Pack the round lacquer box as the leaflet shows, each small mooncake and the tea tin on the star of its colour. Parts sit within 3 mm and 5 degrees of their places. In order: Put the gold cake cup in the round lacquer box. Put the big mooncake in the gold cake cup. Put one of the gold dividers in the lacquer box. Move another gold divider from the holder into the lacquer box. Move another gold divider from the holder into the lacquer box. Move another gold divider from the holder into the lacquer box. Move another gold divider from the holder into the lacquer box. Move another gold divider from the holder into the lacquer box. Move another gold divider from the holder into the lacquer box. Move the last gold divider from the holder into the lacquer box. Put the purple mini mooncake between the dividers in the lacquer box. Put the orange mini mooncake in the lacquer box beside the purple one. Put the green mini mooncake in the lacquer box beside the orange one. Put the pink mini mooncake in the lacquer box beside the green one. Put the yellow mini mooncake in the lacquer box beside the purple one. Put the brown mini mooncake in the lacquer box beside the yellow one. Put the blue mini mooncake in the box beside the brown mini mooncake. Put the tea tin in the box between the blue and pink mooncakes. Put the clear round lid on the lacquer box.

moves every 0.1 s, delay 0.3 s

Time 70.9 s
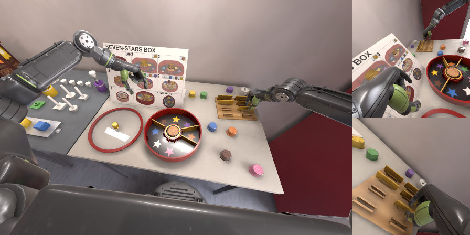C553 R596614356499600500505500600005t515532625i515560626m506543574r490540566l479539560e629549264 L459587354520594471416501445033t515486624i515420625m506457574r490460566l478461560e389554293

Rt500505500
Rt500503499i500496499
Rt500507497i501492497m500500498r500500498l500500499
Rt501509496i502489496m500500497r500500497l501500497
R500498499t501510497m500500497
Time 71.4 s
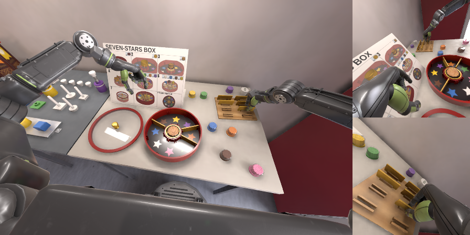C553 R596615356499600500505500600000t515538625i516554626m506543574r490540566l479539560e628550264 L459587354520594471416501445033t515486624i515420625m506457574r490460566l478461560e389554294

R500495499m500500497r500500497l501501497
R499491499m500500497r500500497
R499488499m500500497l500500498
R498485499m500500497r499500497l500500498
R491480497501496500500
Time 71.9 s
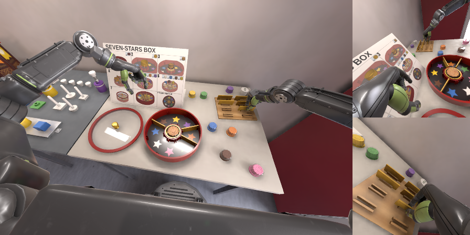C553 R596614356499600500505500600000t515538625i517553626m506543570r491540562l479540556e628550264 L459587354520594471416501445033t515486624i515420625m506457574r490460566l478461560e389554293

R480478495501492500500m500500497r500501498l500501498e500490499
R466480492501488500500
R453484489501485500500
R447487487501484501500m500501499r499501499l500501499
R446490487501484501500
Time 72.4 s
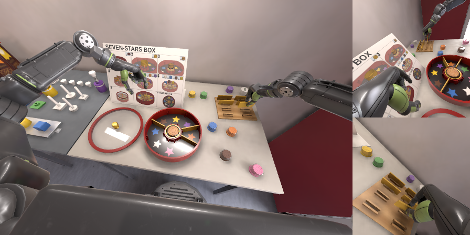C553 R590605354499600501497499600000t515538625i517553626m506543565r490541558l479541553e629546263 L459587354520594471416501445033t515486624i515420625m506457574r490460566l478461560e388554294

R446493487501484501500e492494515
R447495486501483501500r500501499l500500499e489493518
R447496486502484501500
R447497487502484501500
R447498487501484501500
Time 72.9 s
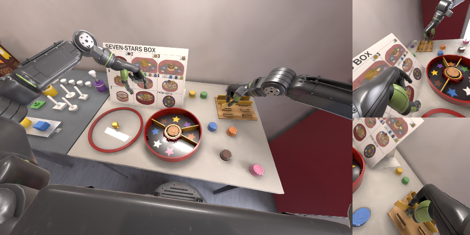C553 R561599348498600503467496594000t515538625i517553626m506544564r490542557l478542552e626544269 L459586354520594471416501445033t515486624i515420625m506457574r490460566l478461560e389554294

R447499487501484501500
R446501486501484501500e477498527
R447502487501484501500e473498528
R452504488501484502500e475502524
R459506489501484502500
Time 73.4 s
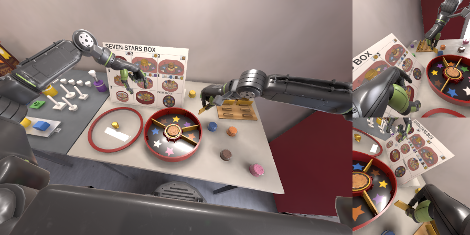C553 R532599341496600505440493580000t515538625i517553626m506544564r490542557l478542551e617543282 L459586354520594471416501445033t515486624i515420625m506457574r490460566l478461560e389554294

R470507492501486501500
R481507495501490501500
R492505496501495501500
R499501498501498501500
hold
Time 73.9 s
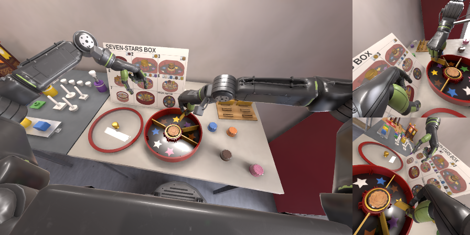C553 R510603335493600505420491560000t515538625i517553626m506544564r490542557l478542551e604544293 L459587354520594471416501445033t515486624i515420625m506457574r490460566l478461560e389554293

hold
Rt502510497i501491497
hold
hold
R502499499
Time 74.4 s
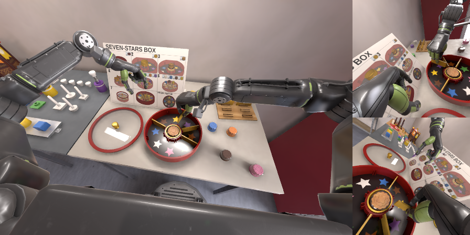C553 R508604335492600505419490557000t515538625i517553626m506544564r490542557l478542551e603546294 L459587354520594471416501445033t515486624i515420625m506457574r490460566l478461560e389554293

hold
hold
hold
R501499499499500499500
R500499500498500498500
R499500501498500497500
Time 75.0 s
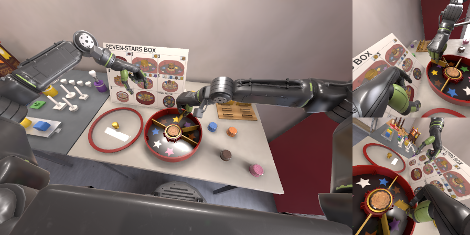C553 R508604335492600505419490557000t515539625i516553626m506544564r490542557l478542551e603546294 L459587354520594471416501445033t515486624i515420625m506457574r490460566l478461560e389554293

R500502500
R501504499
R502505499
R502505500
R501505500
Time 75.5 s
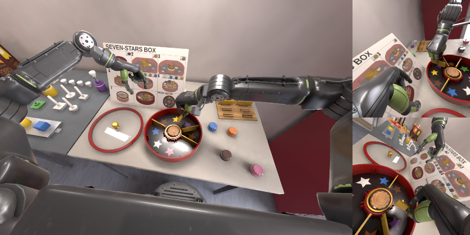C553 R508605335495600503418494557000t515539625i516553626m506544564r490542557l478542551e602545295 L459587354520594471416501445033t515486624i515420625m506457574r490460566l478461560e389554293

R501505500
R501504499
R501504499
R501504498
R501504498
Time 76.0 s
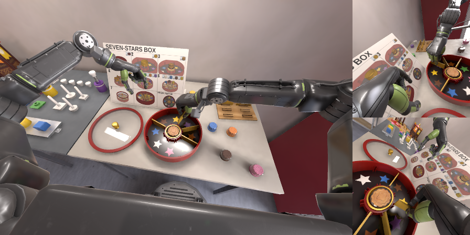C553 R509608336495600503418494558000t515539625i516553626m506544564r490542557l478542551e602547296 L459587354520594471416501445033t515486624i515420625m506457574r490460566l478461560e389554293

R500504499
R501504499
R501504499
R501504499
R501504499
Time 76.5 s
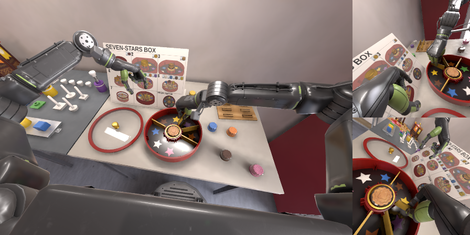C553 R509610336495600503418494558000t515539625i516553626m506544564r490542557l478542551e601548296 L459587354520594471416501445033t515486624i515420625m506457574r490460566l478461560e389554293

R501504499
R501504498e500501501
R501504498e499500501
R501504499
R501503499
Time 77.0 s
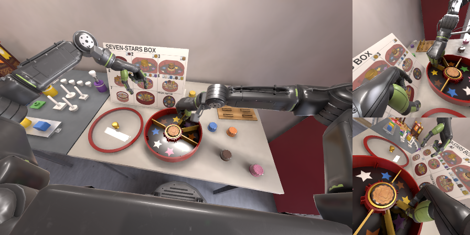C553 R509613336495600503418494558000t515539625i516553626m506544564r490542557l478542551e601550296 L459587354520594471416501445033t515486624i515420625m506457574r490460566l478461560e389554293

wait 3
Rt501504499i501495499
R501498499t501500500i500499500
Rt500498500i500502500
Rt500496500i499504500
R501496499t500493500i499510500m500499503r500500502l500499501
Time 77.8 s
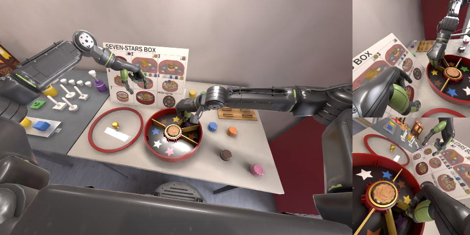C553 R509615336495600503419494558000t515539625i516554626m506544564r490542557l478542551e601550296 L459586354520594471416501445033t515486624i515420625m506457574r490460566l478461560e389554293

R501492499t500495500i498512500m500499506r500499504l500499504
R501487499t500498500i499508499m500501505r500499503l500499503
R502484499500501500500t500499500i500501499m500501504r500497504l501499505
R507481503500505500500t500498500i500499499m500500502r500498504
R516478507499509500500m500500502l501499504
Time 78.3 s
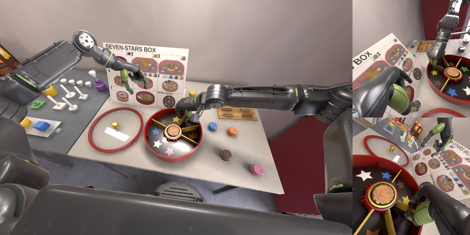C553 R509613336495600503419494558006t515532625i515563626m506543568r490542559l478540554e601549296 L459586354520594471416501445033t515486624i515420625m506457574r490460566l478461560e389554293

R529480513499514500500m500500502r500500502l500500502
R540484518500517500500m500500502r500500502e519489484
R545488520500518499500m500500502l500500501
R546491521499519499500r500501501
R546495522499519499500m500500501r500501501
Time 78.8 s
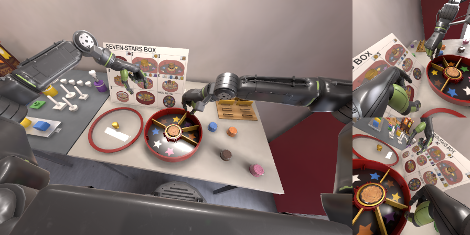C553 R518603340495600502429495570008t515531625i515563625m506544572r490540564l478539559e606545293 L459586354520594471416501445033t515486624i515420625m506457574r490460566l478461560e389554293

R547497522500518499500
R547499522500518499500e511498488
R547500521499519500500
R547502521499519500500
R545505520500518499500
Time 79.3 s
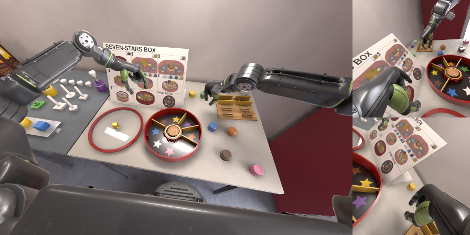C553 R543600353497600502457497590008t515531625i515563625m506544574r490540566l478539560e615543284 L459587354520594471416501445033t515486624i515420625m506457574r490460566l478461560e389554293

R540508519500518499500
R534510516500518499500
R524512510500515499500e497502504
R513512505500511500500
R506506502500507500500
